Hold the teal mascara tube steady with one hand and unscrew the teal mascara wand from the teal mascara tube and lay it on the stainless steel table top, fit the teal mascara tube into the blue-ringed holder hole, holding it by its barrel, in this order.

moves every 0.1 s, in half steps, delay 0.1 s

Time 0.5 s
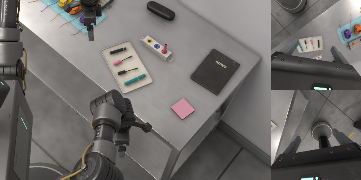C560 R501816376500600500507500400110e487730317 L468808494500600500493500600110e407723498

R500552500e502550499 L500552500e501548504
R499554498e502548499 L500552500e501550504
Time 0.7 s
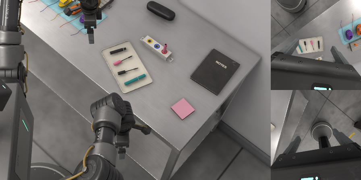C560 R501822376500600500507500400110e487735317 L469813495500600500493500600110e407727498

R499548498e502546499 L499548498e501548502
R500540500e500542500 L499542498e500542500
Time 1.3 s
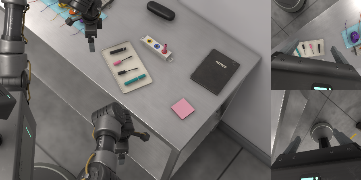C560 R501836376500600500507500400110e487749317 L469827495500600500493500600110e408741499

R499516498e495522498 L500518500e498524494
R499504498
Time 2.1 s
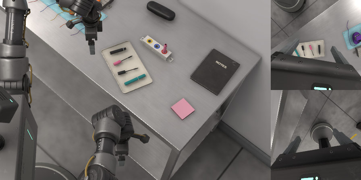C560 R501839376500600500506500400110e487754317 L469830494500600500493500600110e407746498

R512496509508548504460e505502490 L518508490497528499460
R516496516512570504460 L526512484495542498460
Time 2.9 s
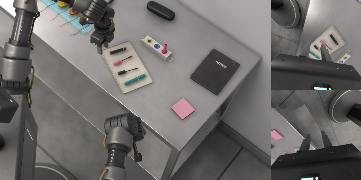C560 R508837384497598521411507454031e493762310 L481836488499600493557507582034e420746496

R525492523516606533500 L539518478492564496500
R523490524516604535500e514530480 L539518478493564498500
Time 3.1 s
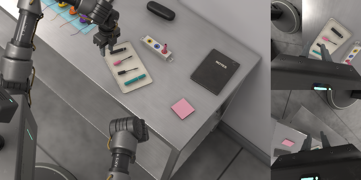C560 R510836386495596528400498491030e496767307 L485838486498600491575507566034e425746494

R523490524515602537500e512526481 L538518480493562498500
R521490524515602542500e515534482 L540518480492564496500e551508482
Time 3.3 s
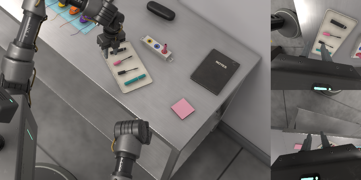C560 R513835389495594535405485527030e498770306 L489840484496599489588509547034e430746492

R521490524516600547500e518544485 L540518480492564496500e549518489
R523492524515598550500 L538520480495562498500e551526493
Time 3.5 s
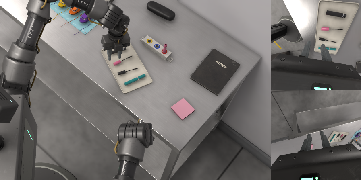C560 R515834391495591541424469557030e499773304 L493842482494599487596509525034e435747490

R525490523515598554500 L538518480493562498500e551528493
R523490524514596559500 L540518480493564498500e552526486
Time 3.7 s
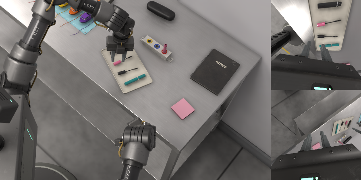C560 R517833394494588548454455577030e501778303 L497844480492599487600508504034e441749489

R522490522515592561500 L540518480493564498500e554526483
R522490522513588561500 L538518480494564496500e551520476
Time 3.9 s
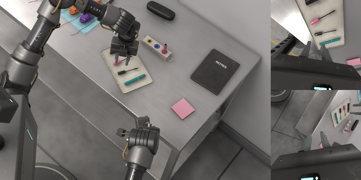C560 R520832396493584554493445583030e502783302 L501846478489598486598508481034e446752488

R523488524513588567500 L538518480492564496500e550520474
R523490524514586571500 L538518480493564498500e552520467
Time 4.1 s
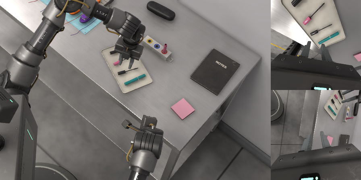C560 R522831399493580560530444577030e503788302 L505848476488598487591506459034e452754486

R523490524513584574500e505536496 L540520480493564498500e555524468
R524490521513580574500e504532499 L538522482495562498500e549520466
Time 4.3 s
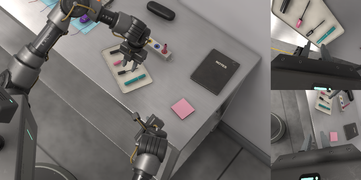C560 R525830401492575566565454560030e504793302 L509850474485598487579504439034e457756483

R522488522513578578500 L533528484495554498500e544526474
R521488522514574582500 L525536487495544498500e535536486
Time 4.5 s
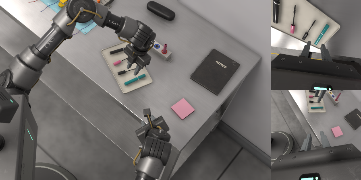C560 R527828403492570571589473537030e504796302 L513852472483598489564502423034e463759479

R520490521512566576500 L516542492497528499500e527538497
R519492519510554564500 L509542497497514499500
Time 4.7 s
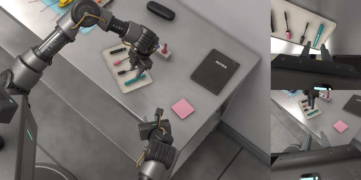C560 R529827406492564576599500511030e505801303 L516856471482598489553501415034e467762477

R513492512508538546500 L504534499499506498500
R506494506504524530500 L500524500
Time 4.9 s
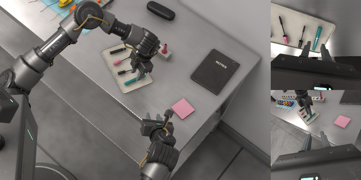C560 R531827407492560579598521494030e505804304 L517860471482598489550500413034e469765477

R503498503503512514500 L500510500
hold
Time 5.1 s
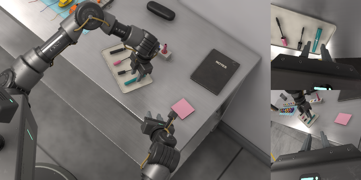C560 R532826408492559580595528489030e505806305 L517862471482598490549500413034e469767478

R500500500
R499498498500500500500
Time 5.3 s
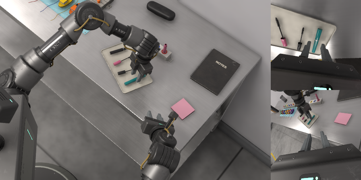C560 R532826408493559581595530487030e505807305 L517863471482598490549500413034e469767478

hold
hold
L499502498500500500490
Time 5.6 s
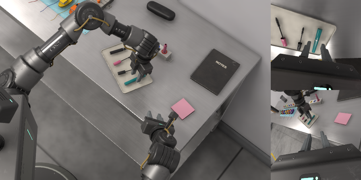C560 R532826408493559581594530487030e505807305 L517862471482598490549500413034e469767478

L500506500
L500510500
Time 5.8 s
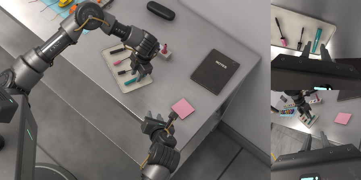C560 R532826408493559581594530487030e505807305 L517863471482598490549500413025e469767478

L500510500
L500510500
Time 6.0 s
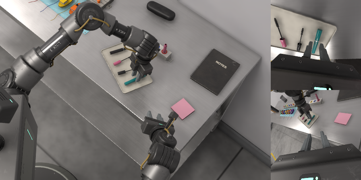C560 R532826408493559581594530487030e505807305 L517864471482598490549500413024e470768478

L498510501
L497510499
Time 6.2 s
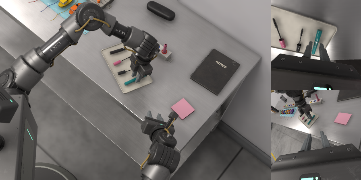C560 R532826408493559581594530487030e505807305 L517865471482598490549500413024e470768478

L497510499
L497512499
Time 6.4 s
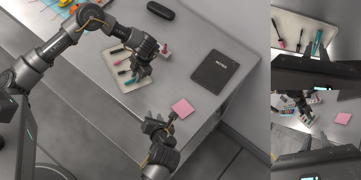C560 R532826408493559581594530487030e505807305 L516866471482598490549500413024e470769478

L497512499
L497512499
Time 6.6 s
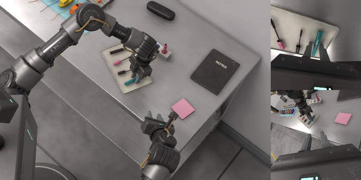C560 R532826408493559581594530487030e505807305 L516867471482598490549500413024e470770479

L497510499
L500500500
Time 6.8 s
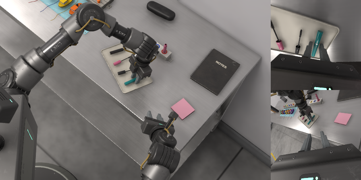C560 R532826408493559581594530487030e505807305 L516868471482598490549500413024e470770479

hold
hold
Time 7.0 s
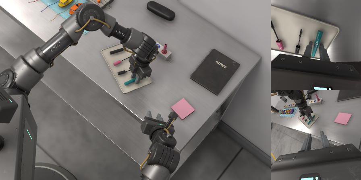C560 R532826408493559581594530487030e505807305 L516868471482598490549500413024e470770479

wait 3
L500498500
hold
hold
L499498498500500500476
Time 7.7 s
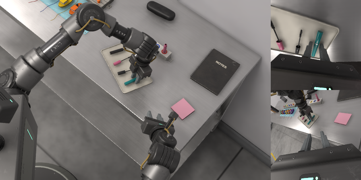C560 R532826408493559581594530487030e505807305 L516868471482598490549500413024e470770479

hold
hold
L500500500
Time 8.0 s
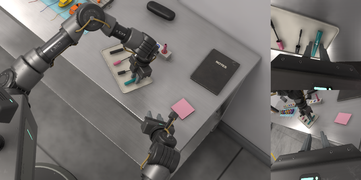C560 R532826408493559581594530487030e505807305 L516867471482598490549500413020e470770479

hold
hold
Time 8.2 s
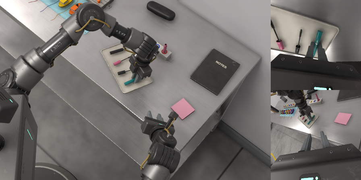C560 R532826408493559581594530487030e505807305 L516867471482598490549500413014e470770479

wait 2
L500488500
L500476500500502500500
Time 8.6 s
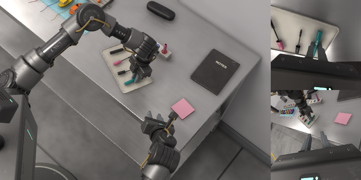C560 R532826408493559581594530487030e505807305 L516867471482598490549500413014e470770479

L501460496501508497500
L502452489502516493500
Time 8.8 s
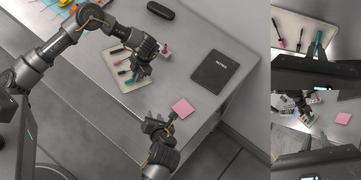C560 R532826408493559581594530487030e505807305 L516865471482598490548500412014e470769478

L508454480503528484500
L512464473505540477500
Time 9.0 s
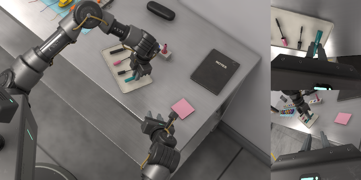C560 R532826408493559581594530487030e505807305 L517859469485598492542499409014e468765478

L513476466505552473500e474480516
L517486462505556471500e476490521
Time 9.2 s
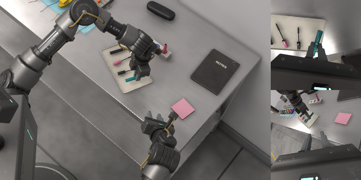C560 R532826408493559581594530487030e505807305 L518856466493600496527498404014e466761478

L517490462505558471500e477490519
L518488460506558468500e477484512
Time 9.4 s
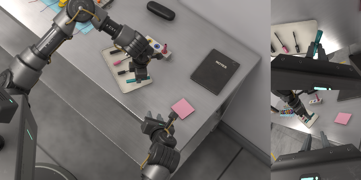C560 R532826408493559581594530487030e505807305 L520855462502600498507498400014e463760480

R499502503499506509500 L517488458506558468500e477486512
R498504507498514520500 L516486456506560468500e477490514
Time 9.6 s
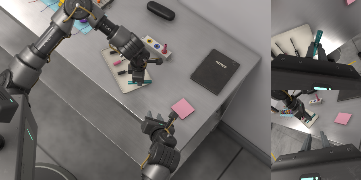C560 R532826408493559581594530487030e505807305 L521854460510599499491500400014e461758481

R499510515498526537500e496510514 L517488458506560468500
R499516522497538552500e498508513 L517488458504558469500
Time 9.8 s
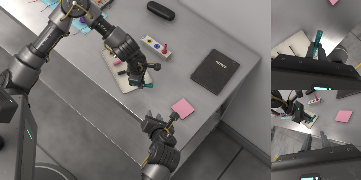C560 R532827409492559581590538481030e504807306 L523853454523597498465506406014e459757482

R497522529494550568500 L516488456504558469500
R497524533494558579500 L516486454506558468500
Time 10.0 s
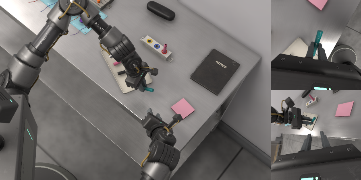C560 R532828411493558581577555467030e504808307 L525851450533594494448513416014e457757484

R495526535494562585500e494520536 L514486455507558470500
R497524535494560585500e491514535 L515486457505558471500
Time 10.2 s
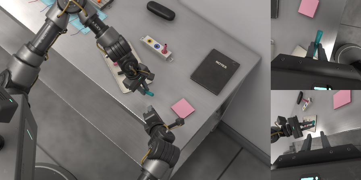C560 R531831415493559581549573452030e504810311 L527850445542590488433521428014e455757486

R498522530495556576500 L511486460505554473500
R498518526495548563500 L509488465504546475500
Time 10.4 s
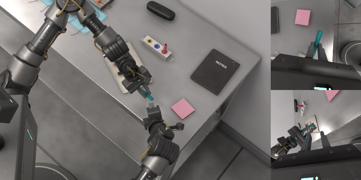C560 R531834418492559581514581443030e503811315 L529849441547586481423530444014e454758488

R498514518497534546500 L505492473502532482500
R500508511498522530500 L504494482500522489500
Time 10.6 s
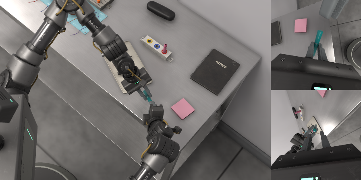C560 R531835421493559581494580441030e502814318 L529848438550583477419536454014e453760490

R499504504 L503498490500510494500
hold
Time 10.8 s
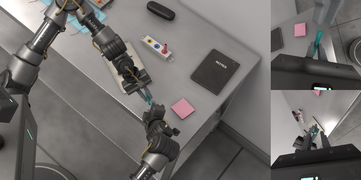C560 R531836422493559581479578441030e501814320 L530847436552581473417540461014e452761491

R500500500500500500500
hold
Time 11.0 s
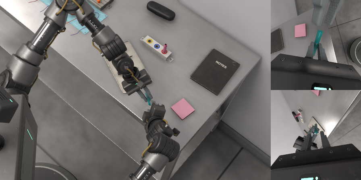C560 R531836422493559581477578441030e501815321 L530847436552580472417541462014e452761491

hold
R498504505
R498508513500500500496
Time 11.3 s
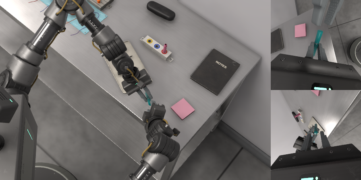C560 R531836422493559581477578441030e501814321 L530847436552580472417541462014e452761491

R498516524
R498520530
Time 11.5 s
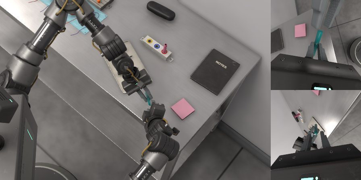C560 R530837424493559581477578441030e501815322 L530847436552580472417541462014e452761491

R497524533
R497522529
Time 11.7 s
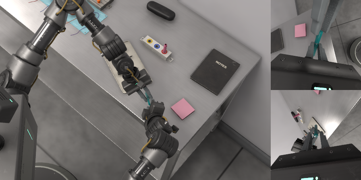C560 R530840427492559581477578441026e500815324 L530847436552580472417541462014e452761491

R496516520
R498508513
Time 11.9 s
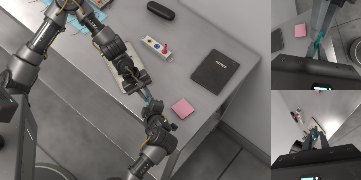C560 R530842430492559581477578441026e499815327 L530847436552580472417541462014e452761491

R500502506
hold
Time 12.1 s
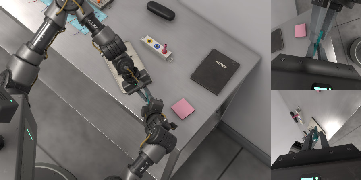C560 R530843431493559581477578441026e498815329 L530847436552580472417541462014e452761491

hold
R499500498500500500474
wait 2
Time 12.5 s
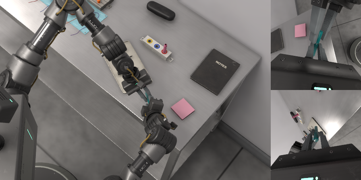C560 R530843431493559581477578441026e498815329 L530847436552580472417541462014e452761491

hold
hold
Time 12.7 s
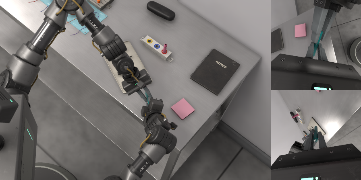C560 R530843431493559581477578441014e498815329 L530847436552581472417541462014e452761491

hold
R500500500500496494500
R500500500502472463500
